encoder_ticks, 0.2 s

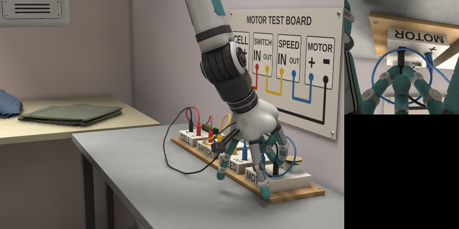R joints 48 65 95 -92 -27 3, 537 -358 75, 53 9 -84, 57 70 44, 76, tips 0 -107 138, 111 -36 129, 3 9 147, 12 -17 93, -11 0 147. Torso joints 872. Base. Camera -39 -1259 383, 35 92 -20, 93 -36 -1
2593,2785,3129,996,1739,2087,76,0,-107,138,111,-36,129,3,9,147,12,-17,93,-11,0,147,872,0,0,2048

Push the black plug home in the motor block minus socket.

2593,2785,3129,996,1738,2087,88,0,-121,127,112,-36,129,6,15,148,12,-17,92,-18,-2,148,872,0,0,2048
